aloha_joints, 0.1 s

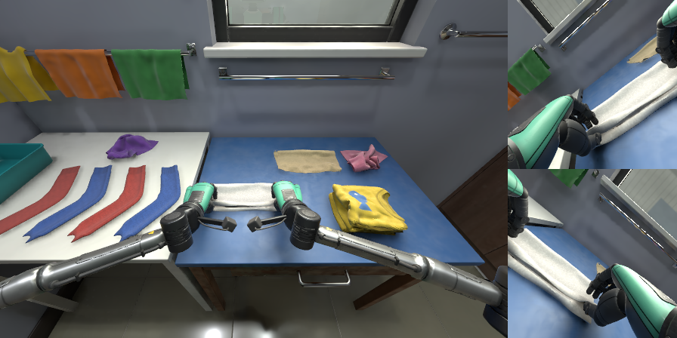R joints 48 43 -71 117 -11 -66 78, 527 -74 781, 42 4 -91, 90 8 42, 14, tips 15 32 124, 21 61 125, 4 61 125, -13 61 122, -28 66 110. L joints 44 52 -68 121 -10 -63 80, 522 133 780, 41 -2 -91, -91 3 -41, 14, tips 15 -32 124, 21 -62 126, 4 -61 126, -13 -61 122, -28 -66 110. Torso joints 204. Base. Head 0 33. Camera 165 0 1257, 73 0 -68, 0 -100 0
[0.776, 0.913, -1.190, 2.111, -0.172, -1.101, 1.401, 0.15, 0.015, -0.032, 0.124, 0.021, -0.062, 0.126, 0.004, -0.061, 0.126, -0.013, -0.061, 0.122, -0.028, -0.066, 0.110, 0.831, 0.751, -1.246, 2.040, -0.187, -1.145, 1.361, 0.14, 0.015, 0.032, 0.124, 0.021, 0.061, 0.125, 0.004, 0.061, 0.125, -0.013, 0.061, 0.122, -0.028, 0.066, 0.110, 0.204, 0.000, 0.000, 0.000, -0.001, 0.577]

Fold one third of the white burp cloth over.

[0.805, 0.911, -1.181, 2.115, -0.059, -1.126, 1.344, 0.24, 0.015, -0.028, 0.124, 0.021, -0.065, 0.126, 0.004, -0.065, 0.125, -0.013, -0.064, 0.122, -0.028, -0.067, 0.109, 0.857, 0.746, -1.233, 2.044, -0.078, -1.175, 1.305, 0.23, 0.015, 0.028, 0.124, 0.021, 0.065, 0.125, 0.004, 0.066, 0.125, -0.012, 0.065, 0.122, -0.027, 0.067, 0.109, 0.204, 0.000, 0.000, 0.000, -0.002, 0.577]
